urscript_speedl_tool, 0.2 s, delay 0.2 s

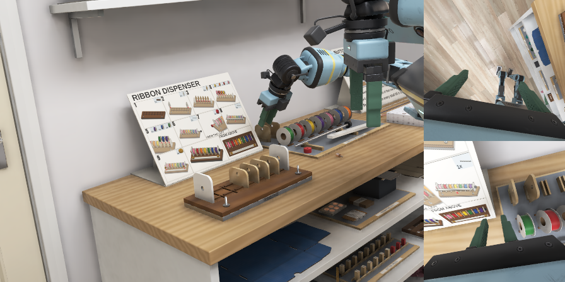R 147 417 1635, -33 87 36, 73 0 68, 28. L 239 203 815, 0 100 0, 6 0 100, 110. Base. Camera 523, -2 28 96, 100 8 0

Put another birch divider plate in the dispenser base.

speedl(in_tool([0.090, 0.187, 0.068, 0.04, 0.01, 0.01]), a=5) # right
rq_move(189) # right
speedl(in_tool([0.000, 0.000, 0.000, 0.00, 0.00, 0.00]), a=5) # left
rq_move(0) # left
set_base([0.000, 0.000, 0.00])
